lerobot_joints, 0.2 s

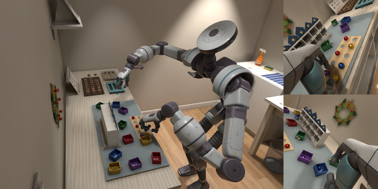R joints 96 81 -66 122 77 -46 13, 660 -330 153, 12 7 -99, 85 50 14, 18, tips 24 32 133, 25 85 135, 9 55 92. L joints 58 42 -33 133 46 -84 20, 581 102 56, 1 -2 -100, -80 61 -2, 17, tips 24 -32 133, 26 -85 135, 8 -54 93. Torso joints 385. Base. Camera 972 1013 909, -29 -81 -51, -95 31 5
{"right_j1.pos": 95.5, "right_j2.pos": 81.2, "right_j3.pos": -66.5, "right_j4.pos": 122.1, "right_j5.pos": 76.6, "right_j6.pos": -46.2, "right_j7.pos": 13.2, "right_grip.pos": 15, "right_thumb_x.pos": 23.9, "right_thumb_y.pos": 31.6, "right_thumb_z.pos": 133.5, "right_index_x.pos": 25.3, "right_index_y.pos": 84.9, "right_index_z.pos": 135.4, "right_middle_x.pos": 8.7, "right_middle_y.pos": 54.7, "right_middle_z.pos": 92.4, "left_j1.pos": 58.1, "left_j2.pos": 42.1, "left_j3.pos": -33.0, "left_j4.pos": 133.3, "left_j5.pos": 45.7, "left_j6.pos": -83.9, "left_j7.pos": 20.0, "left_grip.pos": 14, "left_thumb_x.pos": 24.1, "left_thumb_y.pos": -31.6, "left_thumb_z.pos": 133.1, "left_index_x.pos": 25.5, "left_index_y.pos": -84.5, "left_index_z.pos": 135.0, "left_middle_x.pos": 8.2, "left_middle_y.pos": -53.9, "left_middle_z.pos": 92.6, "t1.pos": 384.9, "forward.pos": 0.0, "left.pos": 0.0, "turn_left.pos": 0.0}

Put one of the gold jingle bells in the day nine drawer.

{"right_j1.pos": 95.5, "right_j2.pos": 81.2, "right_j3.pos": -66.5, "right_j4.pos": 122.0, "right_j5.pos": 76.6, "right_j6.pos": -46.2, "right_j7.pos": 13.2, "right_grip.pos": 15, "right_thumb_x.pos": 23.9, "right_thumb_y.pos": 31.8, "right_thumb_z.pos": 133.4, "right_index_x.pos": 25.9, "right_index_y.pos": 84.6, "right_index_z.pos": 134.7, "right_middle_x.pos": 8.7, "right_middle_y.pos": 54.7, "right_middle_z.pos": 92.5, "left_j1.pos": 57.9, "left_j2.pos": 42.0, "left_j3.pos": -33.1, "left_j4.pos": 133.1, "left_j5.pos": 45.4, "left_j6.pos": -83.6, "left_j7.pos": 19.9, "left_grip.pos": 15, "left_thumb_x.pos": 24.1, "left_thumb_y.pos": -31.8, "left_thumb_z.pos": 132.8, "left_index_x.pos": 25.3, "left_index_y.pos": -83.9, "left_index_z.pos": 135.2, "left_middle_x.pos": 8.2, "left_middle_y.pos": -53.9, "left_middle_z.pos": 92.5, "t1.pos": 384.9, "forward.pos": 0.2, "left.pos": -0.3, "turn_left.pos": 0.0}
